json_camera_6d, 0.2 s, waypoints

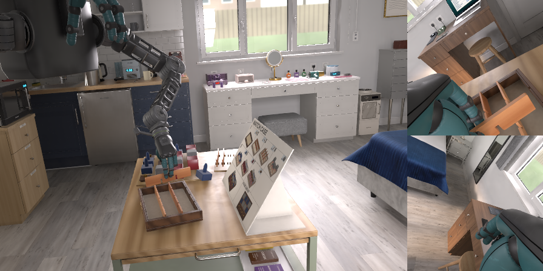R -193 -176 599, 7 96 28, 91 6 -41, 96, tips 15 -12 123, 21 106 124, 4 106 125, -13 107 122. L -131 141 1225, 14 96 24, -38 -18 91, 1, tips 15 -38 124, 24 -53 125, 6 -53 125, -10 -42 56. Base. Camera 590, -7 -96 -28
{"right": {"position": [-0.193, -0.176, 0.599], "rotation": [0.413, -0.280, 0.867, 0.908, 0.056, -0.414], "gripper": 0.096, "thumb": [0.015, -0.012, 0.123], "index": [0.021, 0.106, 0.124], "middle": [0.004, 0.106, 0.125], "ring": [-0.013, 0.107, 0.122]}, "left": {"position": [-0.131, 0.141, 1.225], "rotation": [-0.914, 0.216, -0.342, -0.382, -0.177, 0.907], "gripper": 0.001, "thumb": [0.015, -0.038, 0.124], "index": [0.024, -0.053, 0.125], "middle": [0.006, -0.053, 0.125], "ring": [-0.010, -0.042, 0.056]}, "base": [0.000, 0.000, 0.000]}

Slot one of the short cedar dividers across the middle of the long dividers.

{"right": {"position": [-0.193, -0.176, 0.599], "rotation": [0.414, -0.279, 0.866, 0.908, 0.054, -0.416], "gripper": 0.096, "thumb": [0.015, -0.012, 0.123], "index": [0.021, 0.106, 0.124], "middle": [0.004, 0.106, 0.125], "ring": [-0.013, 0.107, 0.122]}, "left": {"position": [-0.141, 0.171, 1.214], "rotation": [-0.923, 0.208, -0.325, -0.362, -0.178, 0.915], "gripper": 0.000, "thumb": [0.016, -0.047, 0.120], "index": [0.022, -0.048, 0.124], "middle": [0.006, -0.048, 0.123], "ring": [-0.010, -0.042, 0.057]}, "base": [0.000, 0.000, -0.001]}
